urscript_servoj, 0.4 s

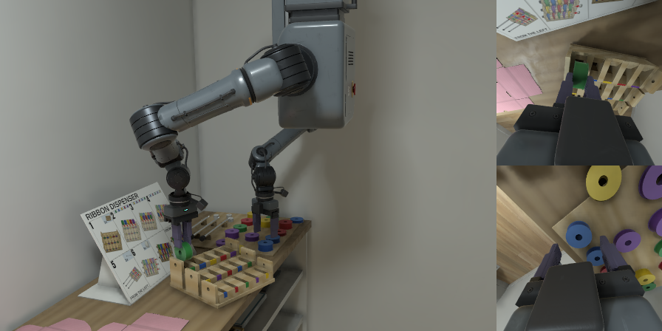R joints 18 58 -68 112 -57 -45 62, 237 -267 77, 0 0 -100, 87 -49 0, 76. L joints 68 22 -103 91 -69 -20 130, 405 84 148, -1 0 -100, -47 -88 0, 26. Torso joints 760. Base. Camera -230 1409 677, 29 -94 -20, -96 -29 -3
servoj([0.3187, 1.0061, -1.1860, 1.9628, -0.9922, -0.7866, 1.0831]) # right
rq_move(48) # right
servoj([1.1949, 0.3763, -1.8053, 1.5961, -1.2009, -0.3519, 2.2767]) # left
rq_move(186) # left
set_torso([0.760])
set_base([0.000, 0.000, 0.0000])

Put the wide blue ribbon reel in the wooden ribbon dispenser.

servoj([0.3133, 0.9991, -1.1896, 1.9476, -0.9740, -0.7862, 1.0661]) # right
servoj([1.1840, 0.3725, -1.8085, 1.5841, -1.1885, -0.3584, 2.2657]) # left
rq_move(255) # left
